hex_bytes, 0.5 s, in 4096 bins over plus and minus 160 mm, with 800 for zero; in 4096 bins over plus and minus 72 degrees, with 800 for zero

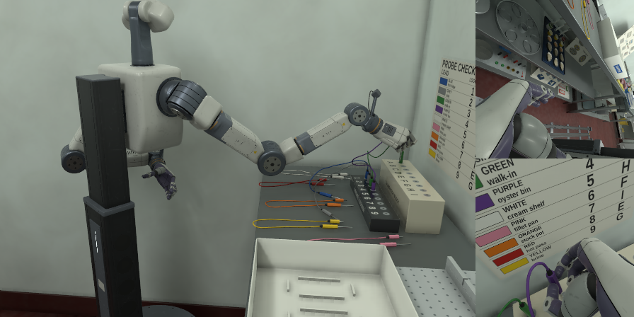R 579 392 1367, 55 64 54, 70 0 -72, 2, tips 18 34 107, 18 57 108, 6 45 62, -10 43 56, -22 42 51. L -299 576 1449, -24 3 -97, -87 -46 20, 96, tips 15 12 123, 21 -106 124, 4 -106 125, -13 -107 122, -28 -104 102. Base. Camera 591, 0 31 95, 100 -1 0

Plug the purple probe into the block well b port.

800800800800800800FFF7EC77386C7E38718698008098038008008007F880A7F3800800800800800800000800800800800800800800800800800800800800800800800800800
